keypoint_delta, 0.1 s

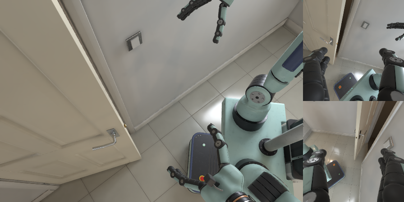R 162 687 626, -54 64 -55, -69 3 72, 152, tips 0 -92 177, 15 90 178, -15 90 178. L 97 658 117, -40 55 73, 63 -41 66, 152, tips 0 88 177, 15 -86 178, -15 -86 178. Camera 2086, -4 92 40, 100 4 0

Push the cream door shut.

R499500500 L460511509489507489507489514t500489500i500510500m500510500
